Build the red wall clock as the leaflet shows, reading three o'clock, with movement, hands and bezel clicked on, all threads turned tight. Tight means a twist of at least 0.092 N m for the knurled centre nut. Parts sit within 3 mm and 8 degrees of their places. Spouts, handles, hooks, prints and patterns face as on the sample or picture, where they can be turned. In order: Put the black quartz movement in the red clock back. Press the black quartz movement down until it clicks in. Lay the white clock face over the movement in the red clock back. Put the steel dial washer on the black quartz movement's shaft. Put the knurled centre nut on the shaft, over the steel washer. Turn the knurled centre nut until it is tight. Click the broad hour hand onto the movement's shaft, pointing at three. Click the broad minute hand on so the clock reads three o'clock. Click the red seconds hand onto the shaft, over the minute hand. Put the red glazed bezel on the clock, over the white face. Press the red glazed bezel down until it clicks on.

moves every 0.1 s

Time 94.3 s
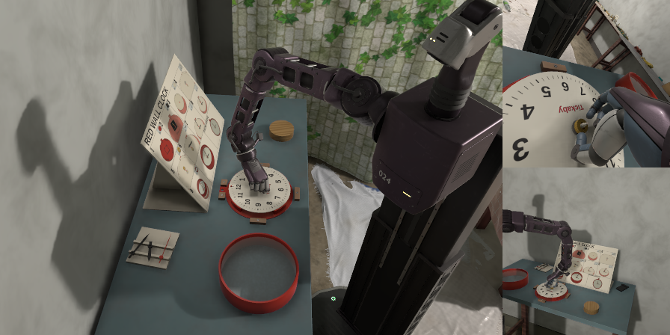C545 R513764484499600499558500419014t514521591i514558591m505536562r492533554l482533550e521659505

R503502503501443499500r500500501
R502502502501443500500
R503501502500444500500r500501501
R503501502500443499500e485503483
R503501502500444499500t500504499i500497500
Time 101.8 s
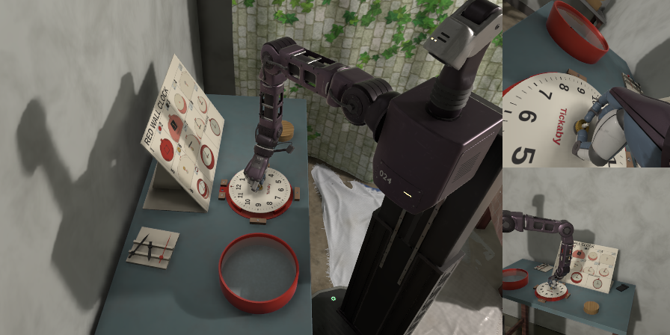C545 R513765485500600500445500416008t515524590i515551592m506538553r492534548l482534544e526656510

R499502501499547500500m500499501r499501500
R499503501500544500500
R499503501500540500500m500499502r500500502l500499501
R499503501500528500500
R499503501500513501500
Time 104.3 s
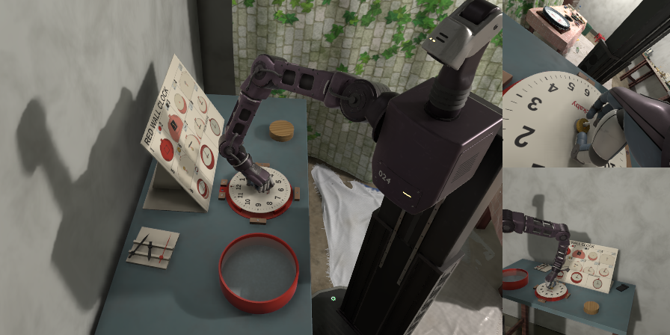C545 R514765484500600500598500480014t514521590i514558591m506537562r492534555l482534548e520664503

R502501502500448500500l500500501
R501501503500448500500
R502502503500450499500t500505500i500495500l501499501
R501501502500456500500
R501501502500466500500
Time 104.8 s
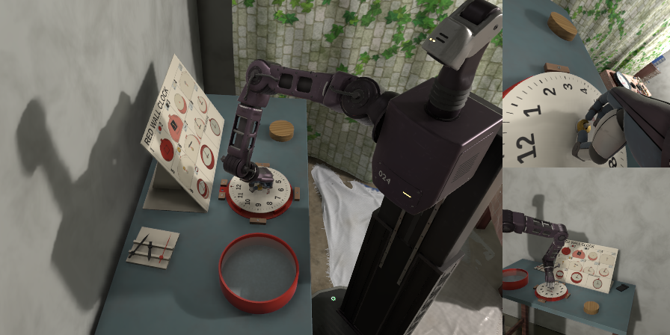C545 R515765485501600500581500558009t514524590i514555592m506537562r492534556l482533550e517665499

R501501502500481500500t500499500i500495500
R501502502500497500500t500497500i500499500
R500502501500517500500t500501499i500497499r500500499
R500501500500534500500t500505498i501496497m500500497r500500497l500500498
R500501500500544500500t501504499i501496498
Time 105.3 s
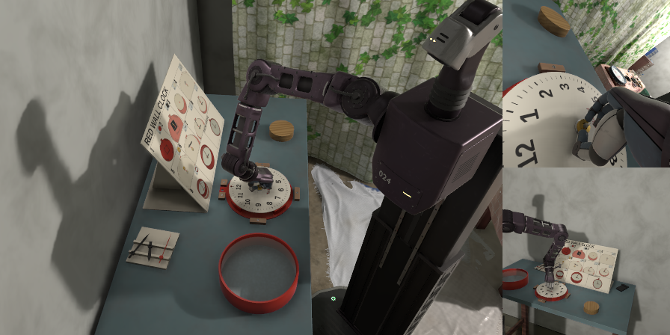C545 R515765485500600500590500544007t514525590i515552591m506537561r492534554l482533549e517665499

R500502501500550500500i501496498
R499501501500552500500t501504499i501495498m500500497r500500498l501500498
R499501501500551500500r500500498
R499502501500551500500t500504498m500500497r500500498l501500498
R499502501499551500500t500506498i501493498m500500497r500500498l500500498
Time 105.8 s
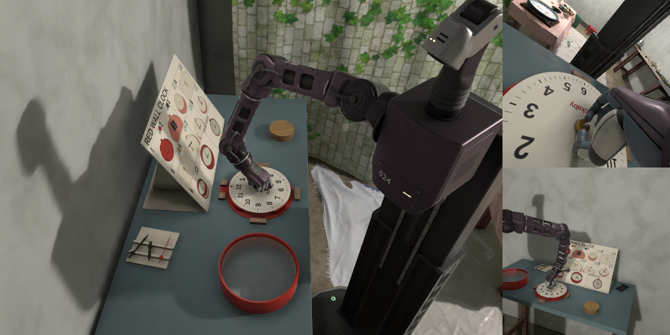C545 R514765484501600500588500452007t515525590i515552591m506537556r492534551l483533546e520663503

R499502501499551500500r500500498
R499502501500551500500m500500498r500500498l500500498
R499502501500551500500i501493497m500500498r500501498l500501498
R499502501499550500500
R499502501499549500500
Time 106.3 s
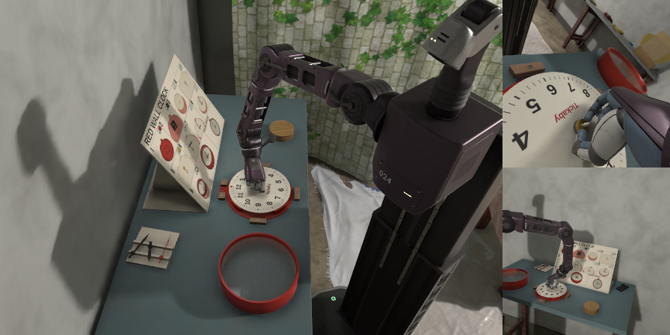C545 R513765485500600500513499401007t515525590i515551592m506537553r492534548l482534543e525659508

R499502501500546500500
R500502501500544500500m500501499r499501499l500501500
R500502501500544500500t499505498i500495498m500501500
R500502500499544500500
R500502500499545500500t499504498i500496498m500500502r500500501l500500501
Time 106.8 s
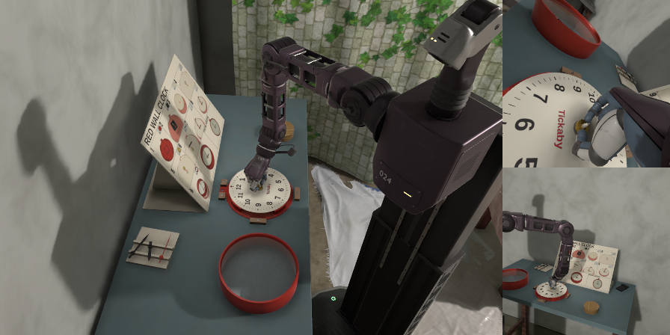C545 R513765485500600499436500423008t515524590i515551592m506538553r491535548l482535543e526656510

R499503501500545500500
R499503501500541500500m500499503r500500502l500499502
R500503501500532500500
R499503501500517500500
R499502500500505500500
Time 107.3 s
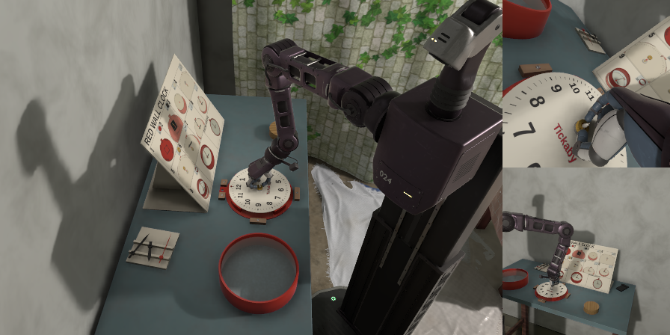C545 R514765486501600500405501468007t514524590i515552591m506537556r491535550l482534545e527657510

R499502500
hold
Rt500502499i500498499
R499502500499497501500t500501500i500499500
R499502500499491501500t500498500i500502500
R498502499499478501500t499495501i499504500
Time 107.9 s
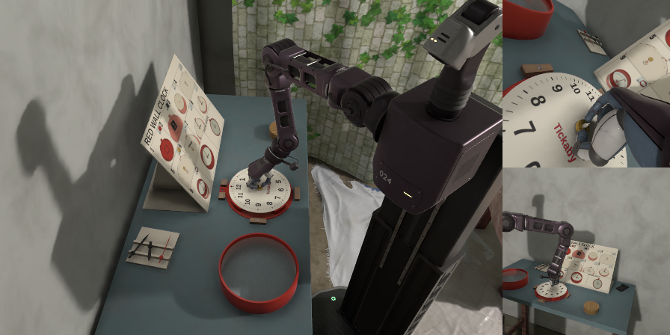C545 R514765486501600500407500464008t515524590i515552591m506537556r491535550l482534545e527657510

R498502499499466501500
R499502499500459500500t499497500
R500501500500455500500i500501500
R501501501500454500500
R501501501500455500500
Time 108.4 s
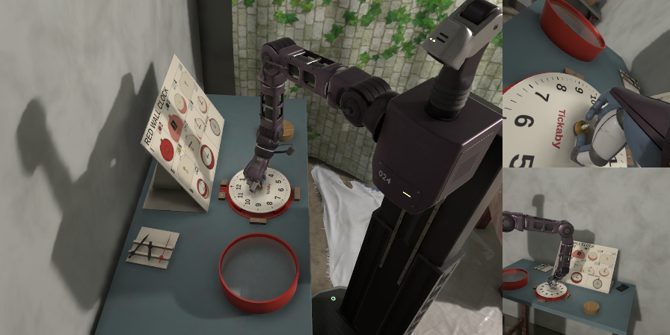C545 R513765485500600500448500415014t514520590i514556591m506537556r491535550l482534545e526656510

R502501500500455500500t501501500i500502500m500500503r500500502l500500501
R502501500499454500500m500500504
R503501501500451500500m500500505r500500503l500500501
R503502502501450500500t500501500l500500501
R503502502501449499500l500500501e488511488
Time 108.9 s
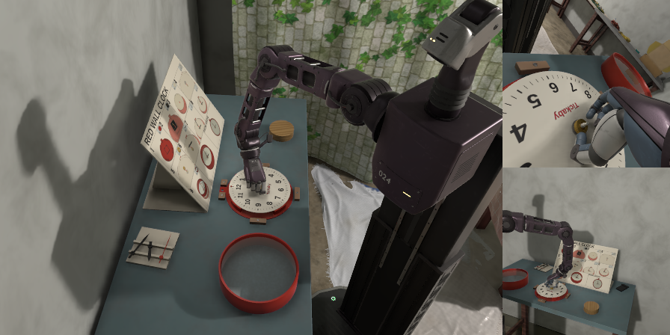C545 R513765484499600499539500408014t515521590i514558591m506537561r491535553l481534547e524660508

R503501503500448499500m500500501r500500502
R502501502500448500500l501500501
R504502503500449500500l501500501
R503501502500449500500r500499501
R502501502500448500500l500500501
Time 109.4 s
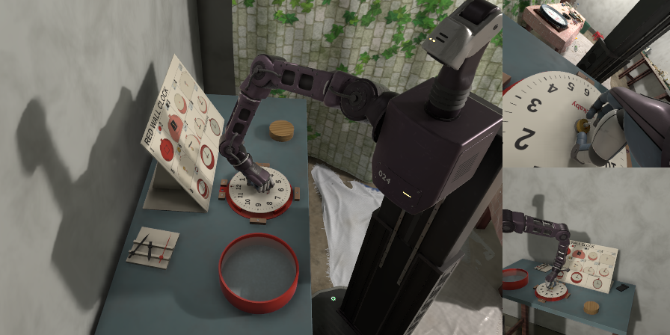C545 R514765484500600499598500478014t514521590i514558591m506537562r491535555l482534548e519664502

R502501502500448500500l500500501
R501501502500448500500t500501500i500499500l500499502
R501501502500453500500t500505500i500495500
R501501503501459500500
R500502503501472500500i500495500
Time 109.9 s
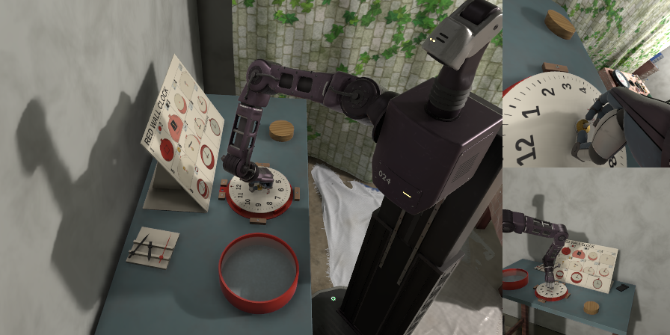C545 R515765485500600499583500556010t514523590i514555591m506537562r491534555l482533550e517666499

R500502502500487500500t500498500i501495500
R501502501500506500500t500499500i500499500
R501501501500524500500t500502499i501497498m500500499r500500499l501500499
R500501500500538500500t500504498i500497498m500500497r500500497l501500498
R499502500500547500500t501506498i501495498
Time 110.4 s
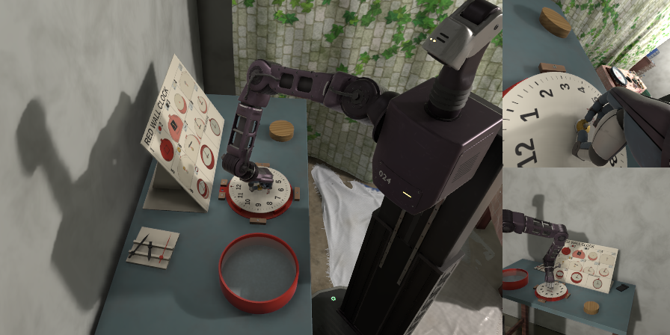C545 R515765485500600500589500545007t514524590i515552591m506537561r491534554l482533549e517666499

R499502500499551500500t500504499i500496499m500500497l501500498
R499502501499552500500m500500497r500500498l500500498
R499502501500552500500t500504499r500500498
R499502501500552500500m500500498r500500498l500500498
R499502501500552500500
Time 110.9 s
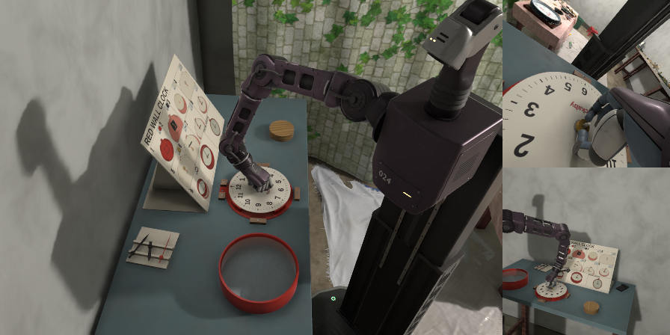C545 R514765484500600500588500453007t515525590i515552591m506537557r492534551l482533546e521663504

R499502501500552500500
R499502501499551500500
R499502501499551500500r500501499l500501500
R499502501500550500500
R500502501500547500500
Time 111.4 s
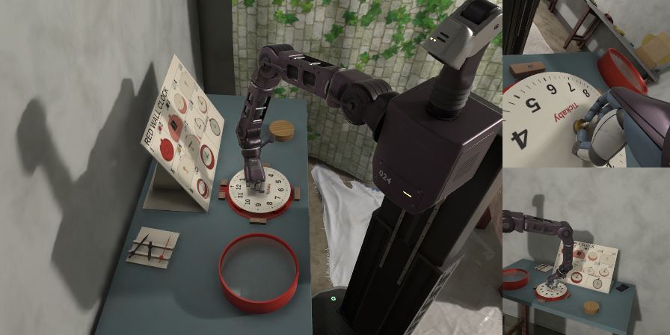C545 R513765485500600500514500401007t515524590i515551591m506537556r492534550l482533545e525658508

R500503501499545500500
R501503501499544500500
R501503501500544500500
R501503500500544500500
R501503500500545500500t501506498i501496499m500500499r500501499l500501499
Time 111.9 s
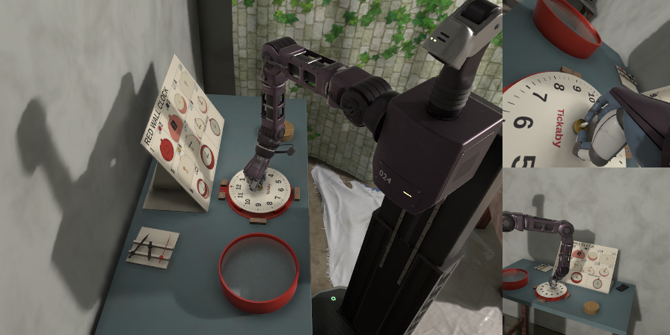C545 R513765486500600500437500423007t514524591i515551591m506537556r492535550l482534545e527656510

R501503500500544500500
R501503500500540500500t502507497i501495498m500500498r500501498l500501498
R501503500500526500500
hold
Rm500501498r500501499
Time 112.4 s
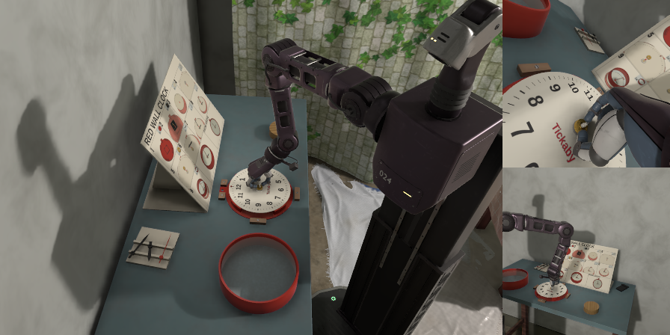C545 R513765486500600500405501469007t514524591i515551591m506537554r492536548l482535543e527657510

hold
Rt502506497i501496498
Rt501503499i500498499m500500501
R500502499t500499500i500501500m500499501r500499500
Rt500497500i500502500
Rt500495501i500504500
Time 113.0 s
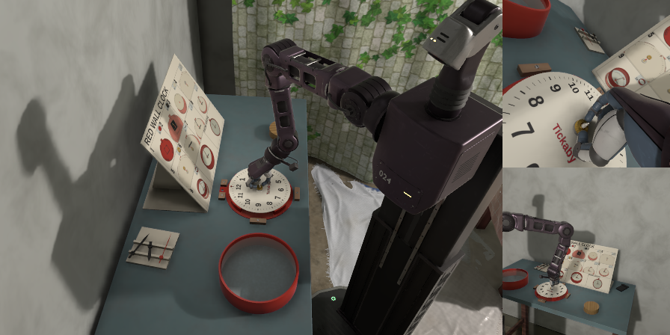C545 R513765486501600500405501468009t513523590i515552591m506537554r492536547l482535543e527657510

R500501499
R500501500500497500500t500497500
R500501501499485500500t500501499i499503500m500500503r500500501l500500501
R500501501499472501500m500500505r500499503l501498503
R500501501500462501500i499502501m500499506l501498505
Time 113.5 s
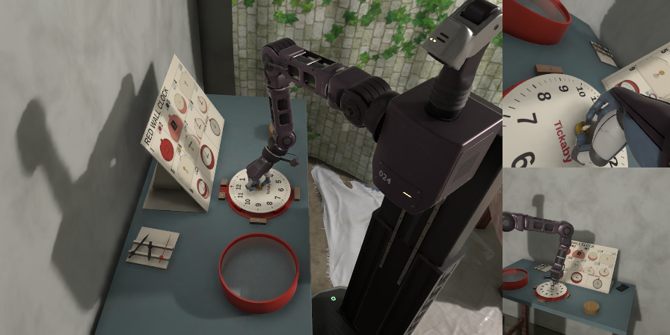C545 R513765485500600499418499443013t514521590i514557591m506537557r492535549l482534545e527657510

R500501501500457500500m500500505r500499505l500499503
R500501501500457500500r500499504
R500502501500457500500l500500501
R500502501500456500500m499500501
R501501500500455500500r500500501l501500502
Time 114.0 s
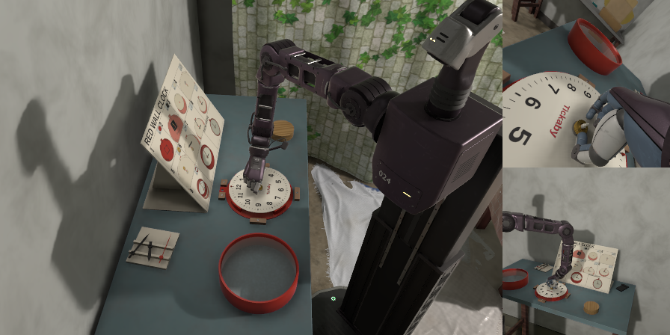C545 R513765484500600500484499401013t514521590i514557592m505536561r492534554l482533548e526657509

R503501500500454499500r500500501
R503502501500452499500m500500501
R503502502500449500500l500500501
R503502503500446500500r500500501e489511488
R503501503500445500500
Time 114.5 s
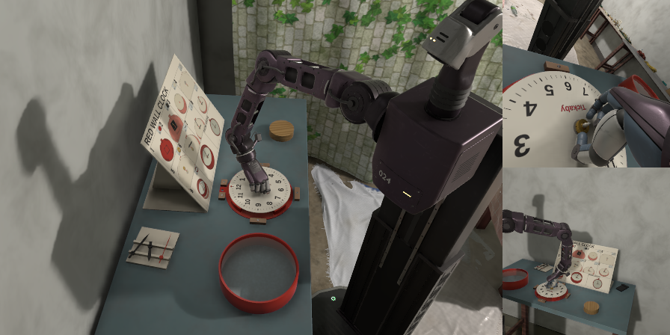C545 R514765484500600499569500428013t514521590i514557592m505536562r492534555l482533550e523662506

R502501502500445500500
R503502502501446500500
R502501502500446500500
R502501502500445499500
R503501502500445499500
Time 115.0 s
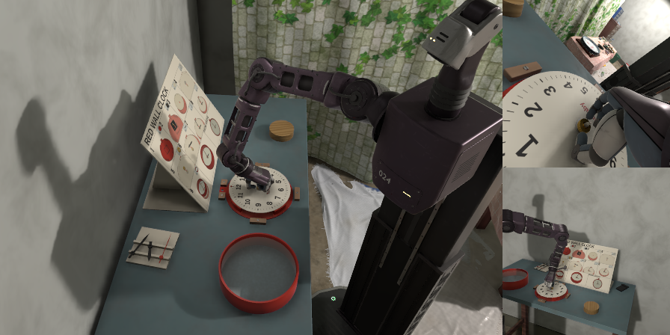C545 R514765485500600500600500510013t514521590i514557592m505536562r492534555l482533550e519665501

R503501502500446500500
R501501503500450500500t501505501i501495500
R500501502500456500500
R501502502500468500500t501504500i501495500
R501502502500484500500t500498500i500495500
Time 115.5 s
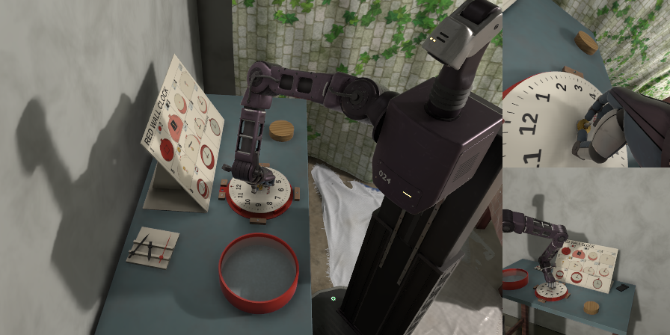C545 R515765485500600500557500582008t515525591i515553592m505536562r492534555l482533550e518667499

R501501502500503500500t500499499i500498499
R501501501500524500500t500502498i501496497m500500498r500500498l500500499
R500502500500540500500t500507497i501495496m500500497l500500498
R499502500500549500500t501506498i501495498r500500497l501500498
R499501500500553500500m500500497l501500498
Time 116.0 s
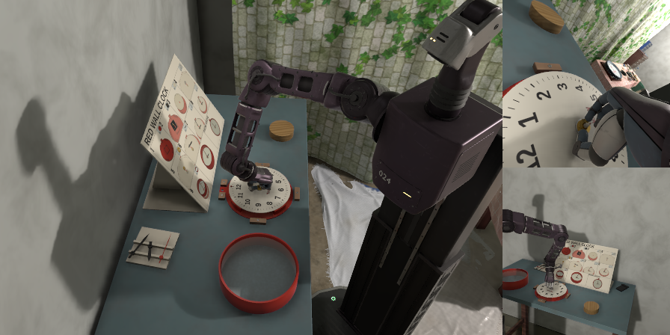C545 R515765485500600500590500545007t514525590i515552591m505536560r492534554l482533548e518666500

R500501500500554500500m500500497r500500498l501500498
R499502501500554500500r500500498l500500498
R499502501499554500500m500500497r500500498l500500498
R499502501499555500500
R499502501500555500500r500500498l500501498
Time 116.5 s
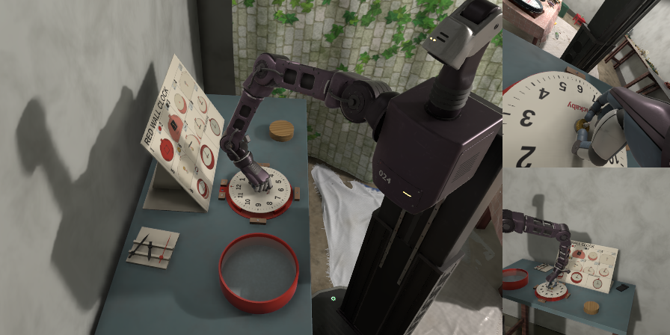C545 R514765484500600500580500440007t515525590i515552591m505536555r492533551l483533545e522663504

R499502501500554500500t499505499m500501499
R499502501499554500500
R499502501499552500500t499503499i500496498r499501499l500501499
R499502501500548500500
R500502501500546500500m500500501r499502500l500500501
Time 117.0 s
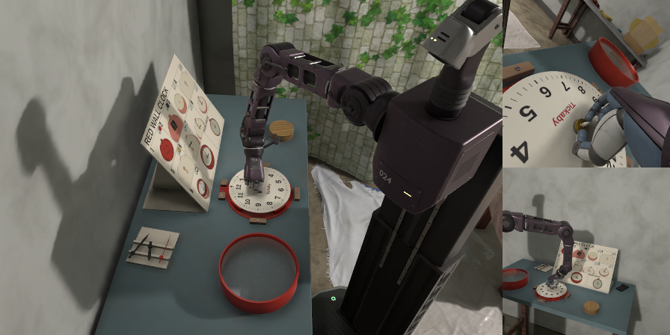C545 R513765485500600500498500400007t515525590i515551591m505537554r491534549l482535544e525658509

R500502501499545500500
R501502501499544500500
R501502500499544500500
R501502500500545500500
R501503500500544500500m500500501r500500501
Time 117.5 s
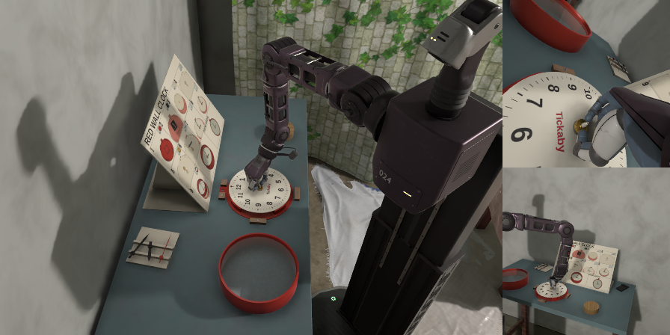C545 R513765486501600500425500434007t514524590i515551591m505537555r491535549l482534545e527656510

R501503500500541500500
R501503500500534500500
R500503500500520500500
hold
hold
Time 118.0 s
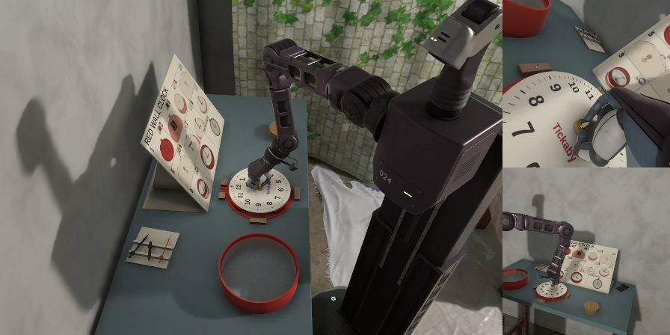C545 R513765486501600500405501469007t514525590i515551590m505537556r491535550l482534545e527657510

R499503499499498501500i500498500
R499502499499494501500t501501499i500499500
R499502498499481501500t500499500i500501500
R499502497499468501500t500497500i500503500
R499502497499459501500t499496501i499504500
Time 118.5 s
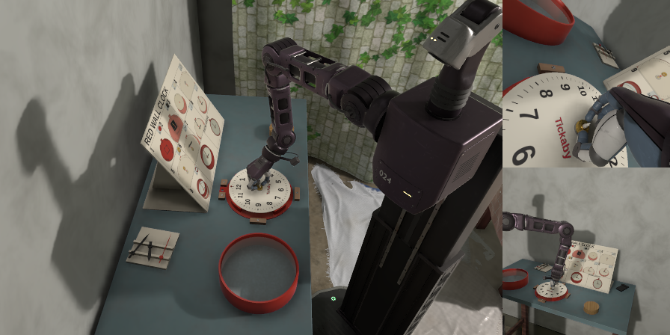C545 R513765486500600500416500446009t514524590i515552590m505537556r491535550l482534545e527657510

R499501498500455501500t499497500
R500501500500454500500
R501501501500456500500
R501501501500456500500i500501500
R502501500500455500500t501500500m500499503r500499502l500499502
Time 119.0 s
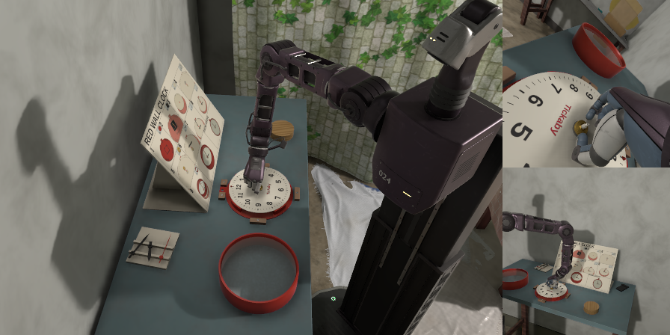C545 R513765484500600499482499402013t513521590i515556591m505537556r491535550l482534545e526657509

R503501501500454500500i500502501m500499504r500498503l500499503
R503501502500451500500m500500505l500499503
R503502502500448499500r500499503l501500503
R503502503501446499500m500500502e490513489
R503501502501446500500m500500501
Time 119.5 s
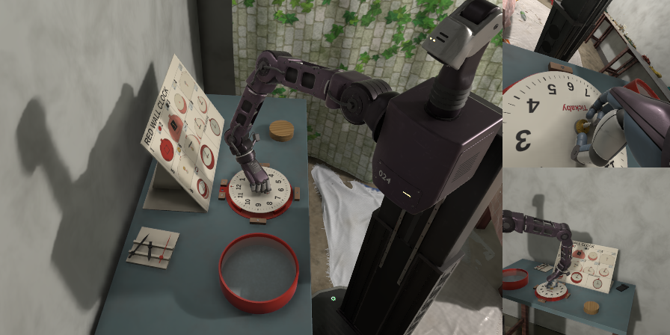C545 R514765484500600500574500433014t514520590i515557592m505537562r491533554l482533549e523662506

R502500502500445500500r500501501l500500501
R502501502500446500500
R502501503500446500500r500500501
R502501502500446500500
R501501502500446500500
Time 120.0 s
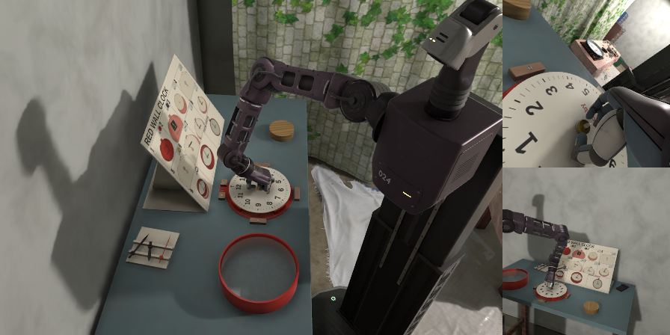C545 R514765485500600500597501525014t514520590i515558592m505537562r492534556l482533550e520666502

R501501502500447499500e492506490
R501501503500452500500
R500501502500460500500
R500501502500476500500
R501502501500491500500
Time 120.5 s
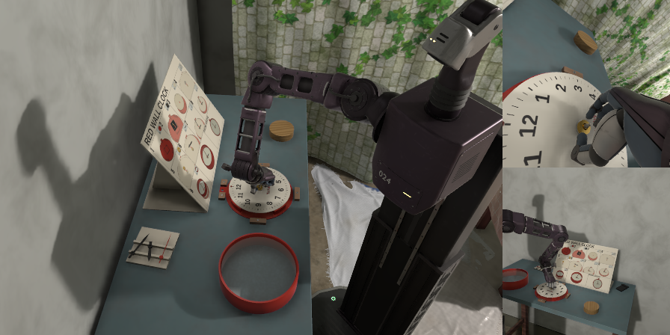C545 R514765485500600500560500580014t514520590i515558592m505537562r492533556l482533550e518667500

hold
hold
R500501502
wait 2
R501501502
R502501502t501505500i500495500
hold
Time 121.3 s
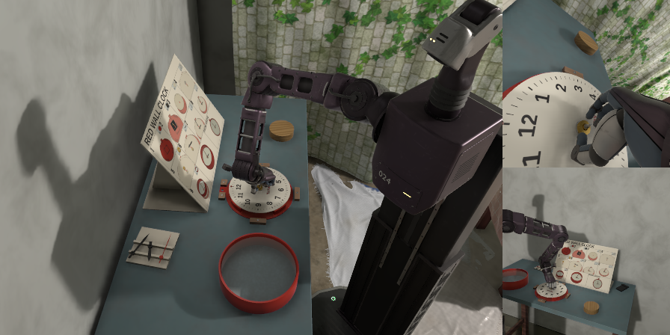C545 R515765485500600500560500580013t514521590i515557592m505537562r492533556l482533550e518667500

hold
Rt500498500i501495500
Ri501495500
Ri501495500
Rt500503499i500497498
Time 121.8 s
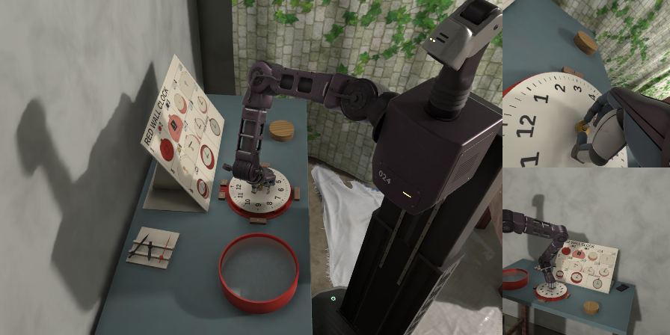C545 R515765486500600500560500580009t514521590i515550592m505537562r492533556l482533550e518667500

Rt500505499i500497498m500500499r500500499l500500499
R499501500500510500500t500506499i500496498r500500498l500500498
R500501501500530500500i501495498m500500498
R501501501500546500500t500503499r500501498
R500502501500552500500
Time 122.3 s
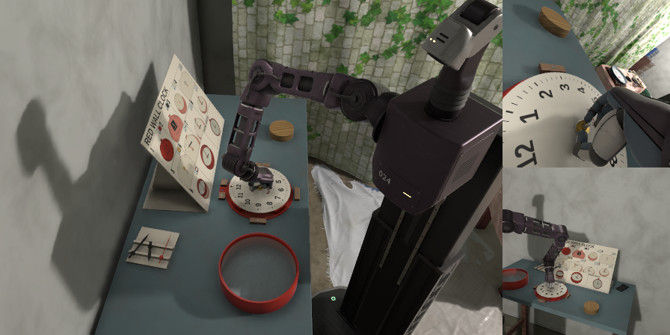C545 R515765485500600500590500543007t514524591i515551592m505537560r492534553l482533548e519666500

R500502501500553500500
R500502501500554500500
R500502501500543500500
R500502501500523500500
R500502502500507500500
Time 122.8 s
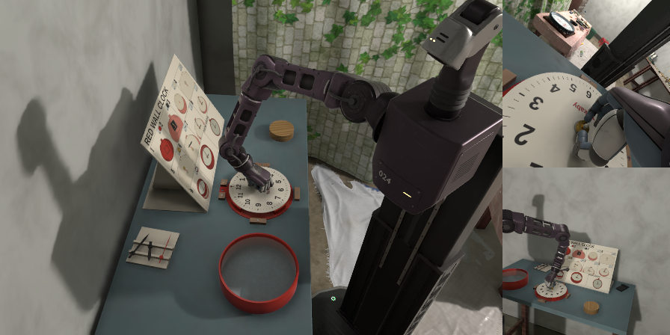C545 R514765485500600500597500475007t514524591i515551592m505537560r492534553l482533548e521665503

hold
hold
R500502501500521500500
R500502501500543500500
R500502501499553500500
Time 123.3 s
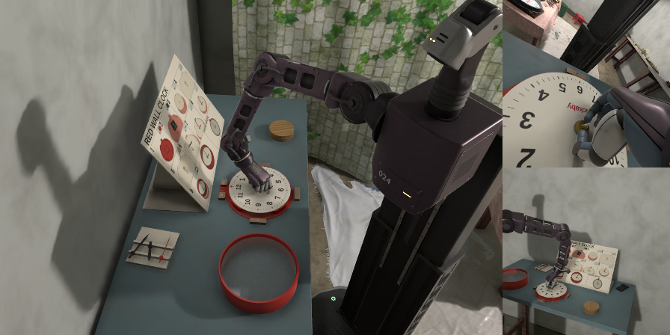C545 R514765484500600501585500448007t514524591i515551592m505537560r492534553l482533548e522663505

R500501502499550500500
R500502502500531500500
R500502502
R500502502500502500500
Rt501504498i501494497m500500499
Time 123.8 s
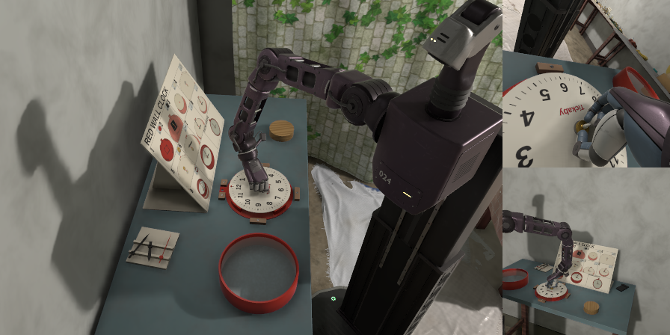C545 R514765485500600500551500414007t514524591i515551592m505537560r492534553l482533548e524661507

hold
R500502502500503500500
R500502501499521500500t500506497i501492496r500500499l501500499
R500501501499541500500
R500501502500548500500
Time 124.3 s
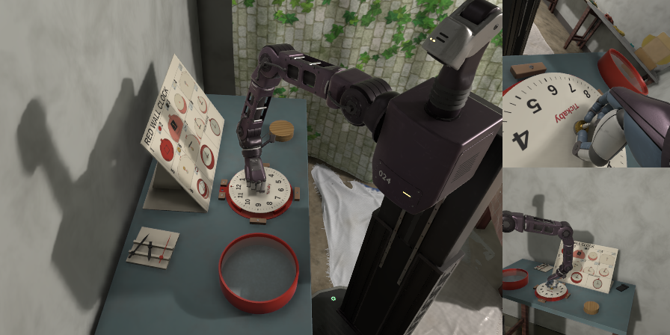C545 R514765484500600500523499403007t514524591i515551592m505537559r492534552l482533548e525659508

R500502502500546500500t501508496i502491495m500500499r500500499l500500499
R501502502500533500500
R501502502500516500500t502509495i502489494
hold
Rt503511495i502488494m500500499
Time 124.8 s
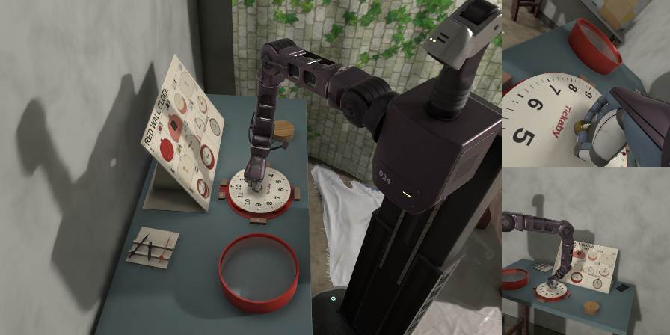C545 R513765485500600500475500403007t513524591i515551592m505537558r492534551l482533547e526656510

R501502502500500500500
R500502501500511500500t503512494i503487493m500500499r500501499l500501499
R500502501499527500500
R500502501499539500500t503513493i503486492m500500499
R500502502500545500500t503514492r500500499
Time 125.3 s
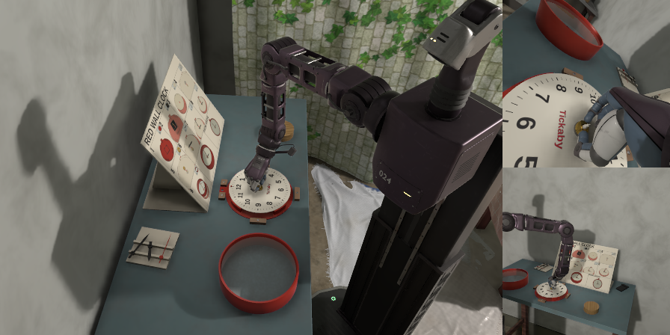C545 R513765485500600500445500417007t512524591i515551592m505537557r492535551l482534546e527656510

R500502502500546500500t504515492i503485491
R501502502500530500500
R501502502500512500500t506516491i503484491m500500499l500500499
R501502501500503500500
Rt507517490i503483490r500501499
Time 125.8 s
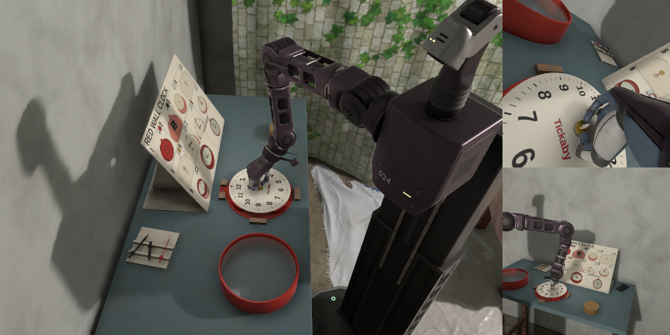C545 R513765485500600500414501449007t511525591i516550592m505537556r492535550l482534545e527656510

Rt507518489i502483489
Rt506515492i502485491r500500499
R501503501499498500500t502506497i501494497r500499500
R501503501499495500500t500499500i501501500r500499501
R501502500499485500500t500496500i501503500
